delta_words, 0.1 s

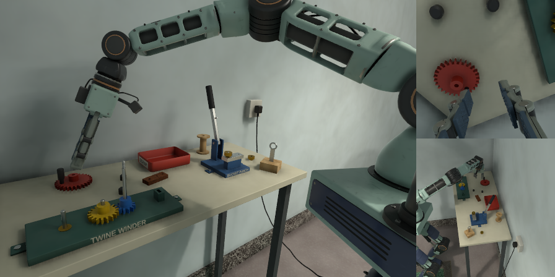R -307 220 554, -35 92 -17, 42 0 -91, 44. Camera 316, 1 27 96, 100 -5 0

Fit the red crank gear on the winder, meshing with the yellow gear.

R left 29 down 6 away 31 cw 3 tipleft 1
